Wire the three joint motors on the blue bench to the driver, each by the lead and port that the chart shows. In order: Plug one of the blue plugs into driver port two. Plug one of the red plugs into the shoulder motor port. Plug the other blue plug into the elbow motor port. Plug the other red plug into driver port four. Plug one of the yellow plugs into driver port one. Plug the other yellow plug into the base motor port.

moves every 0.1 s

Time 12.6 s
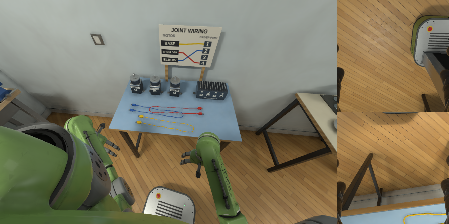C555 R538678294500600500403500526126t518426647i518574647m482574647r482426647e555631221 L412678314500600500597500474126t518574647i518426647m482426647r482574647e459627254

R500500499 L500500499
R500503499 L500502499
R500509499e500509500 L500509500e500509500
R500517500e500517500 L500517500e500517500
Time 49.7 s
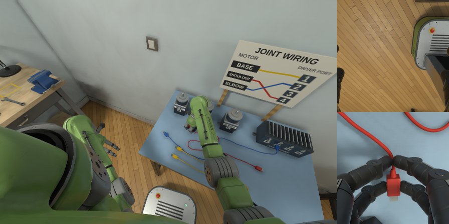C555 R540687351499600500416500446000t518493647i518507647m482514646r482487646e548627274 L412677313500600500597500474126t518574647i518426647m482426647r482574647e459627254

R507491496500530500500e502499498
R508493494500531500500e503500496
R509494494500531500500
R510497493500530500500
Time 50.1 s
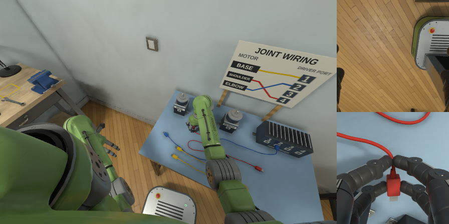C555 R543685350500600501401500488000t518493647i518507647m482514646r482487646e549627272 L412677313500600500597500474126t518574647i518426647m482426647r482574647e459627254

R511498493500530500500
R512499495500530500500
R512499498500528500500
R511500502500524500500
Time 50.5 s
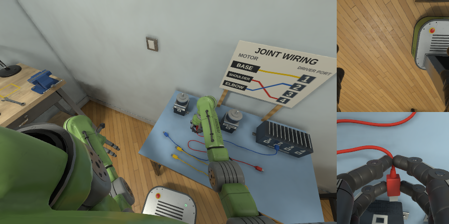C555 R548684348500600501405500531000t518493647i518507647m482514646r482487646e551627271 L412677313500600500597500474126t518574647i518426647m482426647r482574647e459627254

R510499505500518500500
R509499508500510500500
R507499509
R504499505
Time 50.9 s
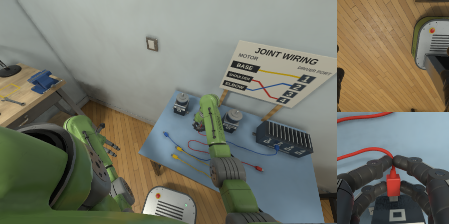C555 R551684351500600501412500547000t518493647i518507647m482514646r482487646e552625274 L412677313500600500597500474126t518574647i518426647m482426647r482574647e459627254

hold
hold
hold
hold
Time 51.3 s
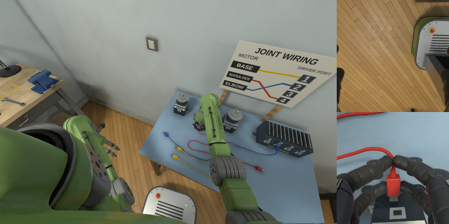C555 R552684352501600501411500546000t518493647i518507647m482514646r482487646e552625274 L412677313500600500597500474126t518574647i518426647m482426647r482574647e459627254

hold
R501500501500499502500
R502500503500498503500
R503499504500498504500
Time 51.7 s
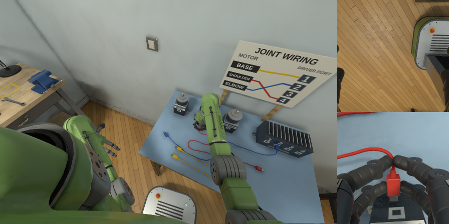C555 R552684353498600501411498545000t518493647i518507647m482514646r482487646e553624275 L412677313500600500597500474126t518574647i518426647m482426647r482574647e459627254

R503499504500497504500
R504500504500497504500
R504499506500497504500
R505499508500498503500
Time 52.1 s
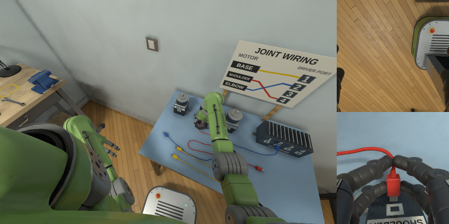C555 R553684355492600500409493541000t518493647i518507647m482514646r482487646e554623278 L412677313500600500597500474126t518574647i518426647m482426647r482574647e459627254

R505499508
R504499508501500501500
R504499507
R503499505
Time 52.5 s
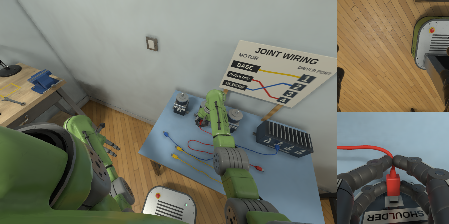C555 R555684359491600500409491541000t518493647i518507647m482514646r482487646e556621282 L412677313500600500597500474126t518574647i518426647m482426647r482574647e459627254

R502500502
R501499501
hold
hold
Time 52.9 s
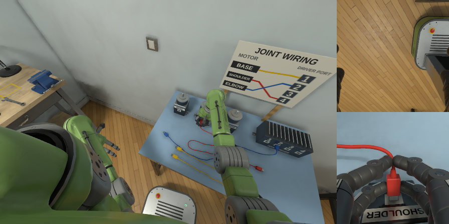C555 R555684360491600501409491541000t518493647i518507647m482514646r482487646e556621283 L412677313500600500597500474126t518574647i518426647m482426647r482574647e459627254

R502499502
R503499504
R503499504
R502499504
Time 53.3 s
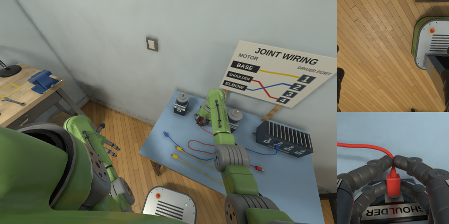C555 R556684361491600500409491541000t518493647i518507647m482514646r482487645e556620284 L412677313500600500597500474126t518574647i518426647m482426647r482574647e459627254

R502498503
hold
R502499502
hold
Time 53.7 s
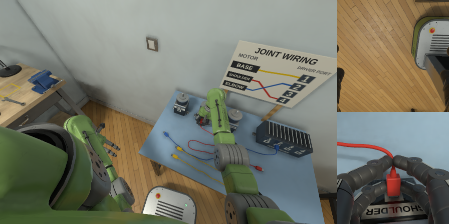C555 R556684362491600500409491540000t518493647i518507647m482514646r482487645e557620285 L412677314500600500597500474126t518574647i518426647m482426647r482574647e459628254

R502499502500500500500t500529482i500460471m500463477r500537477
R501499500t500520488i500470481m500471485r500528485
R500499499t500502496i500493494m500489496r500510496
Rt500489499i500510499m500504500r500496500
R500499498t500488500i500513500m500506501r500494501
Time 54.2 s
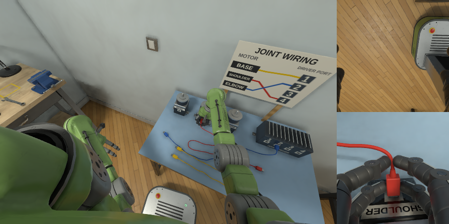C555 R556684361491600500409491540002t518490646i518508646m482515646r482485646e556620284 L412677313500600500597500474126t518574647i518426647m482426647r482574647e459627254

R500499497t500488501i500515501m500506501r500494501
R499499495t500494501i500508501r500495501
R498499494t500499500i500502500m500501500r500498500
R498499494r500501500
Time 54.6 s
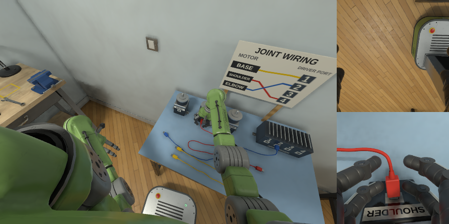C555 R555684360491600500409491540026t518479647i518521647m482520647r482479647e556621282 L412677313500600500597500474126t518574647i518426647m482426647r482574647e459627253

Rr500501500
R500500498t500501500
hold
hold
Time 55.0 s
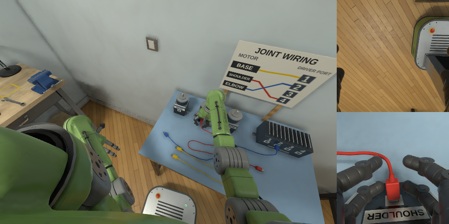C555 R555684359491600500409491540024t518480646i518520647m482520646r482480647e556621282 L412677313500600500597500474126t518574647i518426647m482426647r482574647e459627254

Rt500502500i500497500m500498500r500503500
R500499499t500505500i500495500m500495500r500505500
Rr500505500
Rt500505500i500495500m500495500r500505500
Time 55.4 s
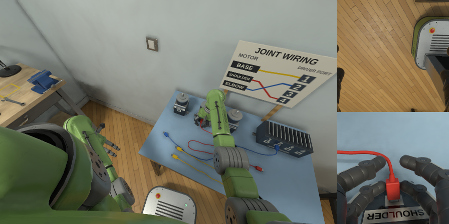C555 R555684359491600500409491541015t518485646i518516647m482516647r482483647e556621282 L412677313500600500597500474126t518574647i518426647m482426647r482574647e459627254

Rt500505500i500495500m500495500r500500499
Rt500505500i500495500m500499500r500500499
Rt500505500i500495500m500500499
Rt500505500i500495500m500501500
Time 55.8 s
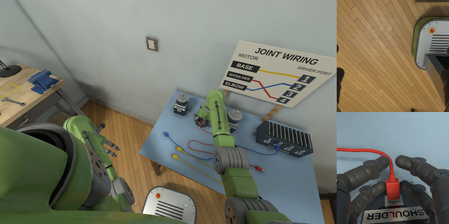C555 R555684359491600500409491540005t518490647i518510647m482516647r482483646e556621282 L412677313500600500597500474126t518574647i518426647m482426647r482574647e459627254

Rt500505500i500495500
Rt500506500i500495500r500499500
Rt500506500i500495500
Rt500507499i500494499
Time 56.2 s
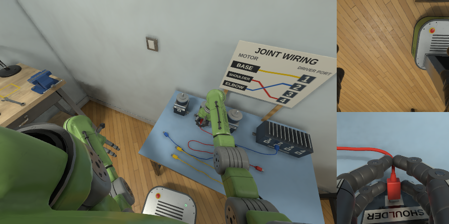C555 R555684359491600500409491540000t518493648i518507648m482517647r482482646e556621282 L412677313500600500597500474126t518574647i518426647m482426647r482574647e459627254

Ri500493499
Rt500510495i500489494m500489496r500509497
Rt500520488i500473484m500473487r500525489
Rt500530481i500461472m500461477r500537479
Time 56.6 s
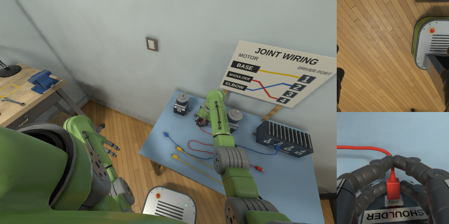C555 R555684359491600500409491540000t519497647i518506647m482514646r482486645e556621282 L412677313500600500597500474126t518574647i518426647m482426647r482574647e459627254

Rt500530480i500459469m500460474r500537477
Rm500461475
hold
hold
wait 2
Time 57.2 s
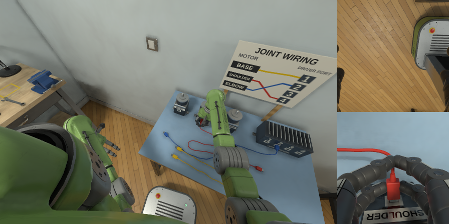C555 R555684359491600500409492540000t519497646i518506647m482514646r482486645e556621282 L412677313500600500597500474126t518574647i518426647m482426647r482574647e459627254

hold
R502499501
R503499504
R504498507
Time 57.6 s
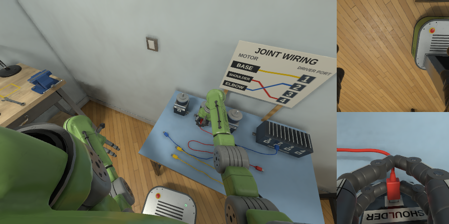C555 R555685360491600499409492540000t519497646i518506647m482514646r482486645e556621283 L412677313500600500597500474126t518574647i518426647m482426647r482574647e459627254

R505498510r500536478
R506498510i500459469
R504499507
R502499502
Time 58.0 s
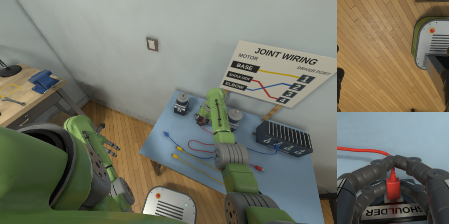C555 R556684362491600499409492540000t519497646i518506647m482514646r482486645e557620286 L412677314500600500597500474126t518574647i518426647m482426647r482574647e459628255

R501499500
R501499499
hold
R501499499
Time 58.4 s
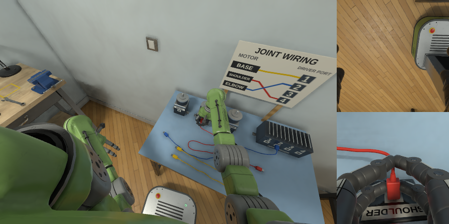C555 R555684361491600500409491540000t519497646i518506647m482514646r482487645e556620284 L412677313500600500597500474126t518574647i518426647m482426647r482574647e459627254

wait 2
Rt500527482i500460470m500462476
Rt500515489i500472481m500473485r500525487
Rt500491498i500501495m500497497r500502498
Rt500477500i500522499m500515500r500485501
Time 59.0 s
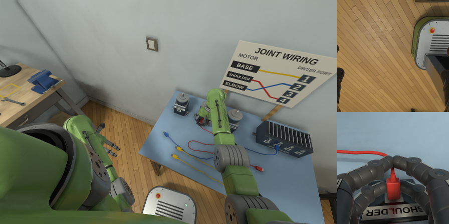C555 R555684361491600500409491540000t519493645i518506645m482515646r482485645e556620284 L412677313500600500597500474126t518574647i518426647m482426647r482574647e459627254

Rt500477501i500525500m500518500r500482501
Rt500474502m500519501r500480502
R500500499t500489501i500511501m500509501r500491501
Rt500496500m500502500
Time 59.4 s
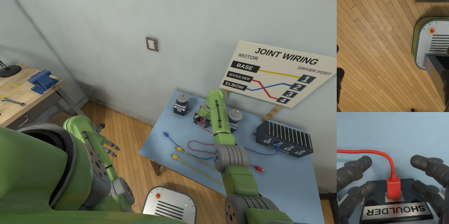C555 R555684361491600500409491541046t519467647i518530646m482533647r482467647e556620283 L412677313500600500597500474126t518574647i518426647m482426647r482574647e459627254

Rr500502500
Ri500501500
R499498498m500499500r500501500
R496489494
R490479490500498500500
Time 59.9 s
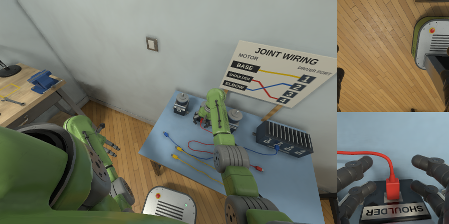C555 R555683360491600500409491541046t519469646i518531647m482531646r482469647e556620282 L412677313500600500597500474126t518574647i518426647m482426647r482574647e459627253

R477476485500490499500
R463480482500481498500
R456487482500474498500
R455495483500470498500
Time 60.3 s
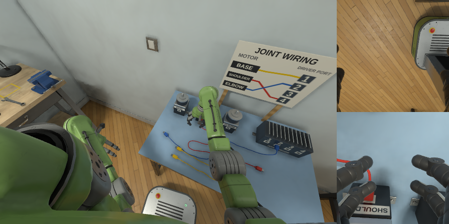C555 R541675354493600499402494518046t519469646i518531647m482531646r482469647e550620277 L412677313500600500597500474126t518574647i518426647m482426647r482574647e459627254

R457500484500469498500
R459504485500469498500
R460506485501468498500
R460509484501468499500
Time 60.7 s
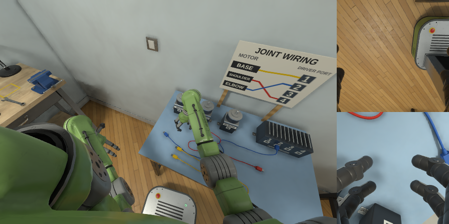C555 R524676347498600498404497472046t519469646i518531647m482531646r482469647e543622274 L412677313500600500597500474126t518574647i518426647m482426647r482574647e459627254

R461512485501470499500
R462516486502473499500
R466519487502478500500e488514493 Le500499500
R473519489501485500500
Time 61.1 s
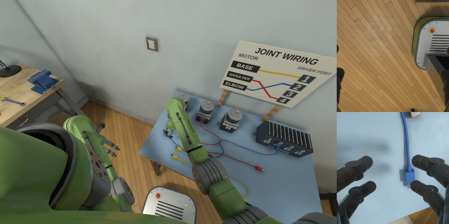C555 R508682342500600500423500437046t519469646i518531647m482531646r482469647e537626271 L412677313500600500597500474126t518574647i518426647m482426647r482574647e459627254

R483516492500492500500
R490511495
R496506497
hold
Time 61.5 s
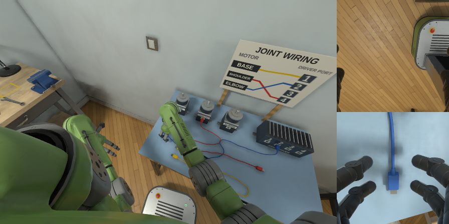C555 R502687340500600499427500431046t519469646i518531647m482531646r482469647e534628270 L412676313500600500597500474126t518574647i518426647m482426647r482574647e459626254

hold
R500505499t500502500i500497500m500498500r500503500
R500510500t500508500i500492500m500492500r500508500
R500513500t500512500i500488500m500489500r500512500
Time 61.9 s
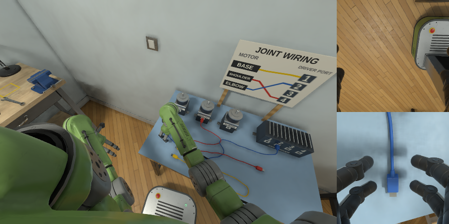C555 R502689340500600499427500431042t519471646i518529647m482529646r482471647e534628270 L412676313500600500597500474126t518574647i518426647m482426647r482574647e459626254

R500512499t500512500i500488500m500489500r500512500
R500509499501501501500t500512500i500488500m500488500r500512500
R501506499t500502499i500496499m500496499r500504499
Rt500511496i500483494m500483494r500517494
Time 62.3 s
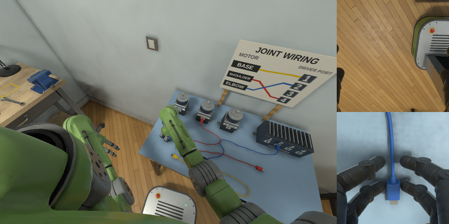C555 R502694340500600500427500432015t519485646i518516647m482517646r482484647e535630270 L412676313500600500597500474126t518574647i518426647m482426647r482574647e459626254

Rt500503500i500496500m500500501r500504500
R500500499t500509498i500488496m500487496r500513496
Rt500515493i500480489m500473487r500527486
Rt500524486i500467478m500460476r500539475
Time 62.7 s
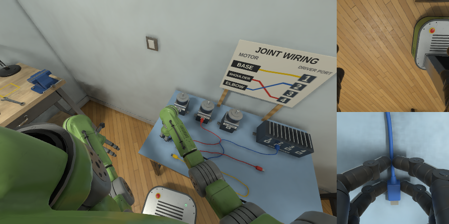C555 R502694340500600500427500432000t519492644i518507644m482515646r482486646e535630270 L412676313500600500597500474126t518574647i518426647m482426647r482574647e459626254

Rt500518490i500474484m500466481r500534480
Rt500513494i500481490m500473487r500527487
R503494498t500519489i500473483m500465480r500535479
R507484498t500521487i500470480m500462477r500538476
R516473498500504500500t500522487i500469479m500461476r500539475
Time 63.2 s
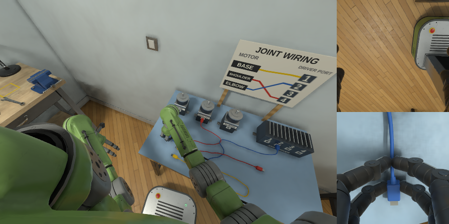C555 R503691340499600500427500432000t519492644i518506643m482514646r482487646e535629269 L412676313500600500597500474126t518574647i518426647m482426647r482574647e459626254

R528464496500510500500
R540463494500516500500
R549470492499521500500
R554480490499525500500
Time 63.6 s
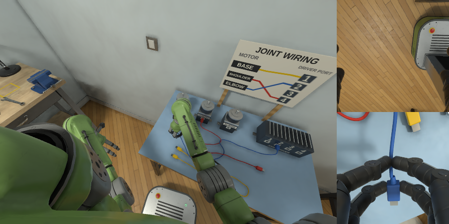C555 R518677338499600501414499449000t519492644i518506643m482514646r482486646e542627265 L412676313500600500597500474126t518574647i518426647m482426647r482574647e459626254

R557488490499526500500
R556494491499527500500
R556496491499528500500
R556497490500528500500e516502489 Le500499500
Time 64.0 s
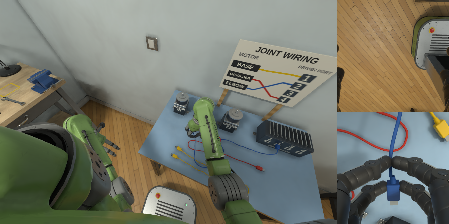C555 R541674335498600501401498486000t519492644i518506643m482514646r482486646e550626259 L412676313500600500597500474126t518574647i518426647m482426647r482574647e459626254

R556498490500527500500e515502490
R557499490500526500500e514500493
R558500490500525500500e514499495 Le500502501
R558503492500522499500e514502499
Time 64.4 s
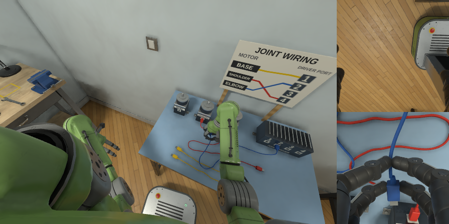C555 R565674331497600502403497524000t519492644i518506643m482514646r482486646e556627255 L412676313500600500597500474126t518574647i518426647m482426647r482574647e459626254

R558508495500518499500
R551513500500512499500
R539518506500506499500
R526518509
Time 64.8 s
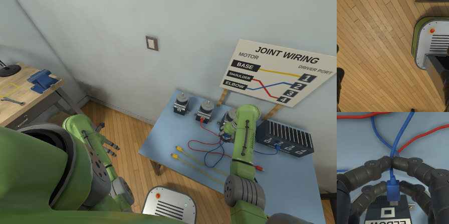C555 R586678331497600502409497542000t519492644i518505643m482514646r482486646e562627258 L412675314500600500597500474126t518574647i518426647m482426647r482574647e459626254

R514515508
R505509505
R500504502
hold
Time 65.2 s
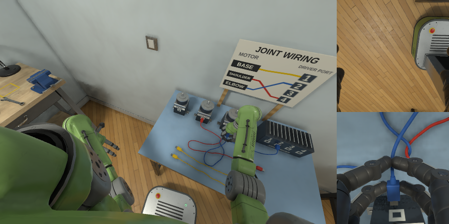C555 R590683333498600501409498542000t519493644i518506643m482514646r482486646e564628261 L412676313500600500597500474126t518574647i518426647m482426647r482574647e459626254

hold
hold
hold
hold
R499499500
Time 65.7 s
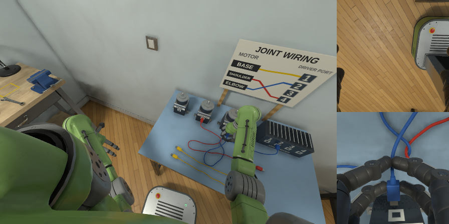C555 R590683334498600502409498542000t519493644i518506643m482514646r482486646e564629261 L412676313500600500597500474126t518574647i518426647m482426647r482574647e459626254

hold
hold
hold
R501500502
R502500505500500499500
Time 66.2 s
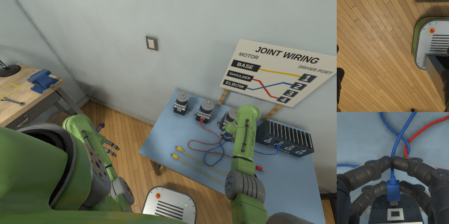C555 R590683335499600502409498542000t519493644i518506643m482514646r482486646e564628261 L412676313500600500597500474126t518574647i518426647m482426647r482574647e459626254

R502500507
R502499507499500499500
R503499507
R504499507
